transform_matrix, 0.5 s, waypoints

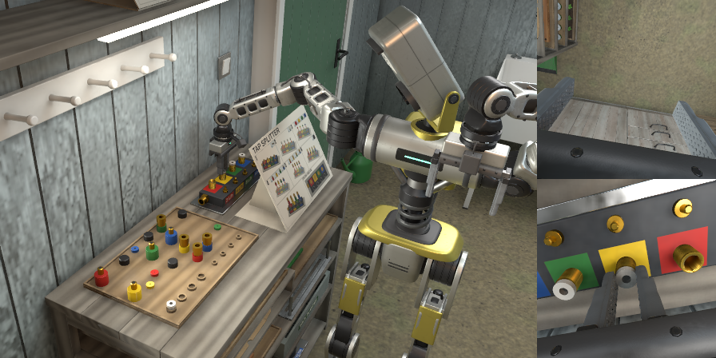R -71 -681 903, 0 -1 -100, 100 4 0, 22. L 381 135 1311, 0 0 -100, 0 100 0, 110. Base. Camera 1351 193 1857, -77 -38 -51, -47 88 6
right matrix: -0.036 0.999 -0.001 -0.071 0.999 0.036 -0.006 -0.681 -0.006 -0.001 -1.000 0.903; gripper: 0.022
left matrix: -1.000 -0.001 0.001 0.381 -0.001 1.000 -0.001 0.135 -0.001 -0.001 -1.000 1.311; gripper: 0.110
base: 0.000 0.000 0.000

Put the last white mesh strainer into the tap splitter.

right matrix: -0.035 0.999 -0.001 -0.071 0.999 0.035 -0.005 -0.681 -0.005 -0.001 -1.000 0.908; gripper: 0.034
